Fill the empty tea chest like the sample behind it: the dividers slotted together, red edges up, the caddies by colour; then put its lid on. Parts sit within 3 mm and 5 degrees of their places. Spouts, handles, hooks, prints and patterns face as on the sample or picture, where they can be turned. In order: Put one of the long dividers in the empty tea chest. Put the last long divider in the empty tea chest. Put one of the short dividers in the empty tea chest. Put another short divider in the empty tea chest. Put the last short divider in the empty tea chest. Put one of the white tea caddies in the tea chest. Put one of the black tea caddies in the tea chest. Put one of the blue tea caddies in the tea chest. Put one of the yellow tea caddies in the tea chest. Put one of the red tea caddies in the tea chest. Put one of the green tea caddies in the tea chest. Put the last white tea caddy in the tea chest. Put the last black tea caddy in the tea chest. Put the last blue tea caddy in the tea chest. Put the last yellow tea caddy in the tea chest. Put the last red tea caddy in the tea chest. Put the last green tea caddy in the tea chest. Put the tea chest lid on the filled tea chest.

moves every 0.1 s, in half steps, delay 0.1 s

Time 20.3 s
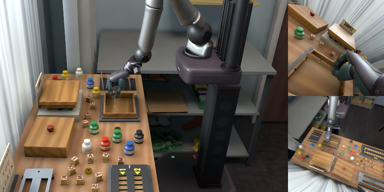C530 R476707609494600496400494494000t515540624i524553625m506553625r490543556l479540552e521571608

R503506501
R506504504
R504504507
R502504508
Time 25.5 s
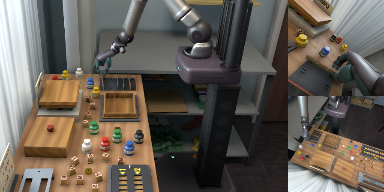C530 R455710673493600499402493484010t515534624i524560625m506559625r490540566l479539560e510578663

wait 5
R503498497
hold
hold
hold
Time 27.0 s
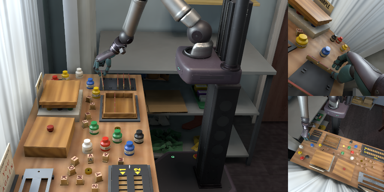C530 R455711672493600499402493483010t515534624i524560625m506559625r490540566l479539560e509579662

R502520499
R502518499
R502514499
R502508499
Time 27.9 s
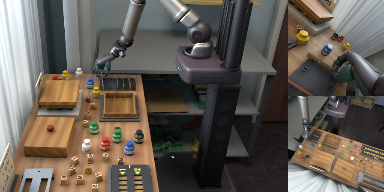C530 R455715672493600499402493484010t515534624i524560625m506559625r490540566l479539560e507582663

hold
Rt500505500i500496500m500496500
hold
Rt500505500i500495500m500496500
Rt500504500i500495500m500496500
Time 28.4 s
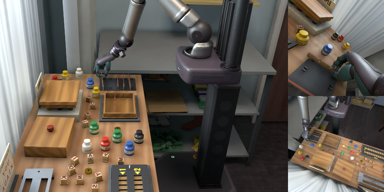C530 R455715672493600499402493484002t515539624i524556625m506556625r490540566l479539560e507582663

Rt500505500i500495500m500496500
Rt500502500i499499500m500499500
R502498499t501508497i498497498m500498498r500500499l500500499
R502488499t502515494i498494497m500495497r500500497l500500497
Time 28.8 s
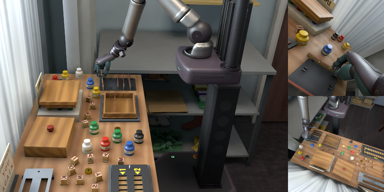C530 R455715672493600499402493484000t515540625i524554626m506555625r490540566l479539559e507582663

R503472497t502518493i498492497m499492496l501500497
R507442489t502516493i498491497r500500497
R515418474500502500500r500500497l501501497
R532418443500504500500m500492496
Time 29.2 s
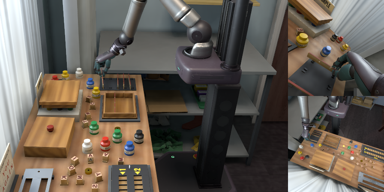C530 R455708671493600499402493484000t515541624i523554626m506554625r490540562l479539556e511577661

R548434409500506500500t502517494r500500497l500500498
R563460383500506500500r500500497l500500498
R570478370500506500500
R572490365500506500500
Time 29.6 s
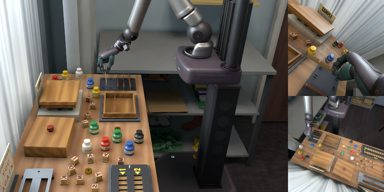C530 R463700656493600499401493487000t515541624i523554626m507554625r491540558l479540553e518567649

R575496367500508500500r499501498l500501499
R574498365
R575500367502508499500
R575500367r500502499l500501499
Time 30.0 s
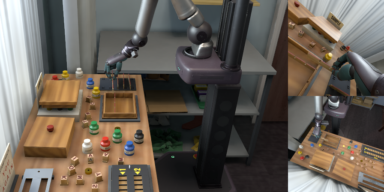C530 R474700635493600499401493490000t515541624i523554626m507554625r490541557l478541552e521564632

R575502369501508497500e547496371
R570504379e548500382
R561510394500506500500
R543518425
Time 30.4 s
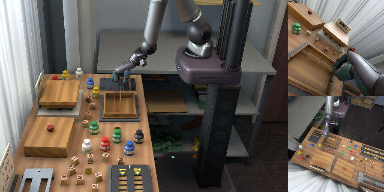C530 R485700616493600500400494493000t515541624i523554626m507554625r490543556l478542551e528564613

R526526456
R513524481
hold
hold
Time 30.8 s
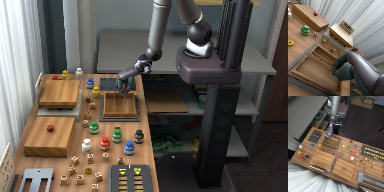C530 R488704610493600500400493495000t515541624i523554626m507554625r490543556l478542551e527568606

hold
hold
hold
hold
R501498504
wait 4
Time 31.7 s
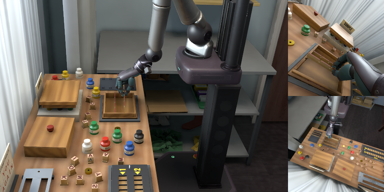C530 R488704610493600500400493495000t515541624i523554626m507554625r490543556l479541552e527568606

Rl501499501
hold
hold
Rl501499501
hold
Rl501499501
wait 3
R501500504496500499500
R501504504492498501500
R502506506487498500500
R504508505485496500500
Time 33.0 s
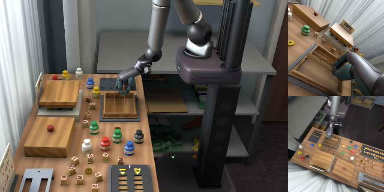C530 R488704610493600498400493494000t515541624i523554626m507554625r490543556l479539553e525568608

R503510503487496500500
R503512503
R501510502
R499508503
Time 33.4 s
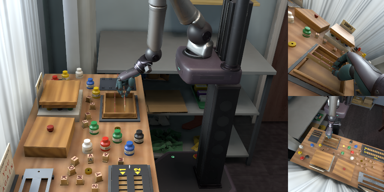C530 R488706610493599492401493493000t515541624i523554626m507554625r490543556l479539553e520570611

R501506502498500501500
R505504503
R505504503
R504504505
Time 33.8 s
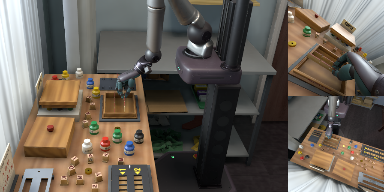C530 R488707610493599491401493493000t515541624i523554626m507554625r490543556l479539553e519571611

R500506506
R497506505502500499500
R499506504
R503504503504500501500
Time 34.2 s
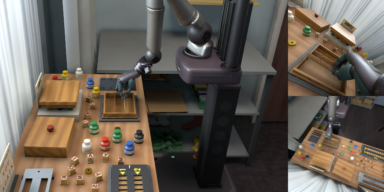C530 R488708611493599492401493493000t515541624i524554626m507554625r490543556l479539553e518572611

R507504502504500501500
R504506501504500501500
R502508499504500501500
R499510498504500501500
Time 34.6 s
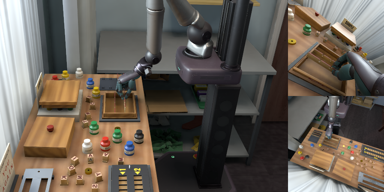C530 R488709610493600494401493493000t515541624i524554626m507554625r490543556l479539553e518573609

R502510499
R502512499
R503512501
R501514502
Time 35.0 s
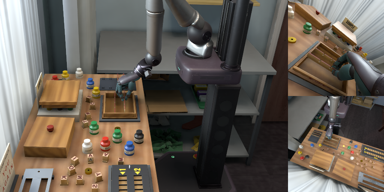C530 R488711610493600496401493492000t515541624i524554626m507554625r490543556l479539553e517575607

R501512502
R501514502
R503514501
R503514501
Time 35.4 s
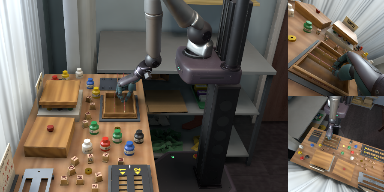C530 R488713610493600496401493492000t515541624i524554626m507554625r490543556l479539553e515578606

R503510501
hold
R501502502
hold
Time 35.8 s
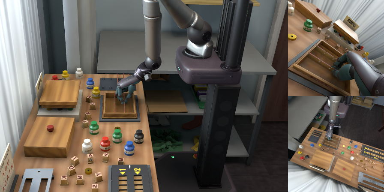C530 R488715610493600496401493493000t515541624i524554626m507554625r490543556l479539553e514579605

hold
Rt501509497i499496498m500496498l500499501
Rt500501500i500501500m500500501l500500501
Rt500498500i500502500m500502500l500501500
Rt500496500i500504500m500504500l500501500
Rt500494500i500506500m500506500r500499502l500500501
Rt500495500i500504500r500498504
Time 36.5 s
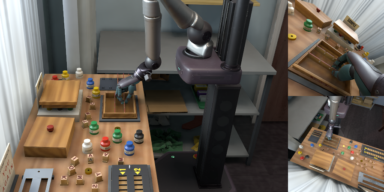C530 R488715610493600496401493492004t515538625i523557625m507557625r490543556l478540553e513579605

Rm499502500r500499503l500500502
Rr500499506l500501504
R503488501l500500503
R503470503r500499505l500500503
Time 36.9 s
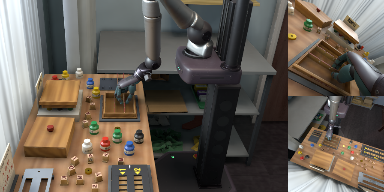C530 R488715610493600496401493492011t515534625i524560625m506560625r490541562l478540556e514579605

R497454524r500500502
R490444560r500500502
R482450600502500499500r500500501l501500501
R477464631
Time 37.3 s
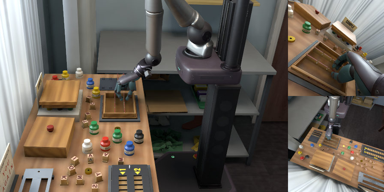C530 R487709614493600496401493492011t515534625i524560625m506560625r490540566l478540558e517572613

R474480647504500499500
R472490654l500499501
R472496656504500501500
R473498658e485506610
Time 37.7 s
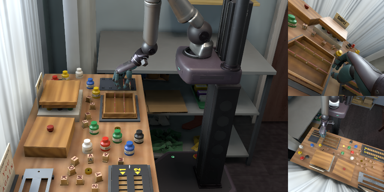C530 R482705636493600497401493492011t515534625i524560625m506560625r490540566l479539560e515569632

R476500653
R476504642503500501500
R482512613
R488524575
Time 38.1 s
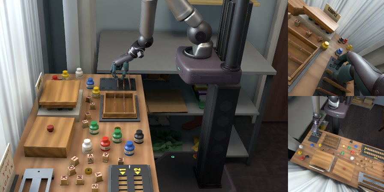C530 R478706659493600499401493492011t515534625i524560625m506560625r490540566l478539560e513571647

R494526540502500499500
hold
hold
hold
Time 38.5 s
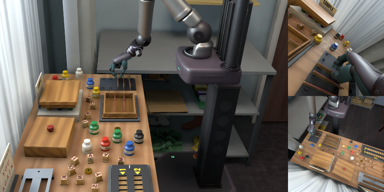C530 R477709666493600499401493492011t515534625i524560625m506560625r490540566l478539560e510575650

R503500501
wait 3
R502502499
R500506500
R499512498
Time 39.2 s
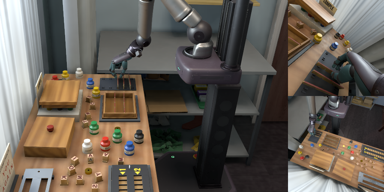C530 R477710666493600500401493492011t515534625i524560625m506560625r490540566l478539560e509575650

R500516500
R502518499
R502520499
R502518499
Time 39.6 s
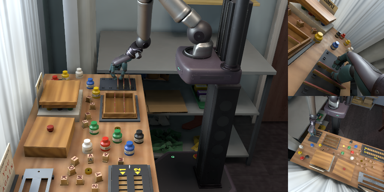C530 R476712666493600500401493492011t515534625i524560625m506560625r490540566l478539560e507578650

R502516499
hold
hold
hold
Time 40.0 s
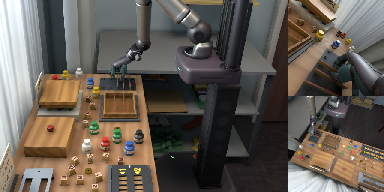C530 R477715666493600500401493492011t515534625i524560625m506560625r490540566l478539560e505580651

hold
Rt500506500i500495500m500495500
hold
Rt500506500i500494500m500495500
Rt500506500i500494500m500495500
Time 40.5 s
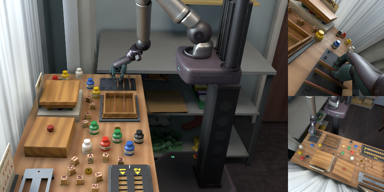C530 R476715666493600500401493492002t515539625i524555626m506556625r490540566l478539560e505580651

Rt500502500m500495500
Rt501508497i499497498m500498498r500500499l501500499
R503492501t501515494i498495497m500496497r500500497l501500497
R503478501t502520492i498493496m499494496
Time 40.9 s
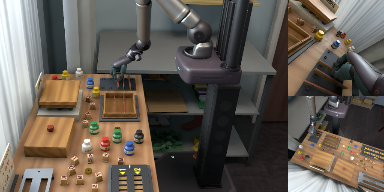C530 R476715666493600500401493492000t515540625i524554626m506554625r490540565l479539559e505580651

R503454495501494502500t502518493i498491496r500500497l501500497
R503430484501486502500m499492496r500500497l501500497
R506422467500474500500r500500497
R508432447500462500500r500500497l500500498
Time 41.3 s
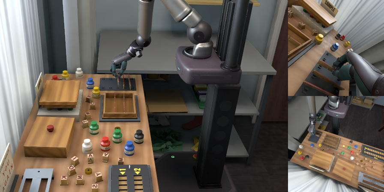C530 R477706664493600499401493487000t515541624i524554625m506554625r490540561l480539555e513572650

R509450430500452500500r500500497l500500498
R510470419500448500500
R508482413500446500500
R509492411500444500500r499501498l500501499
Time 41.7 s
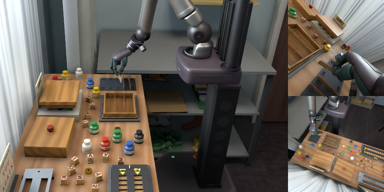C530 R478700652493600498408493462000t515541624i524554625m506554625r491540559l479539553e519566648

R509496411500444500500e499498477
R510498413500444500500
R511498410497444499500r500501499l500501499
R511498410497446499500
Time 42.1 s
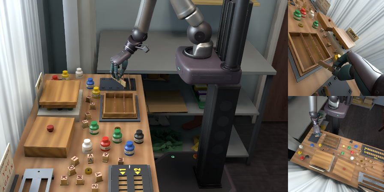C530 R479700639494600496423493437000t515541624i524554625m505554625r490541557l479540552e519566644

R511498410500446500500
R510498413500446500500r500502499l500501499
R509500411500446500500
R510500413500444500500
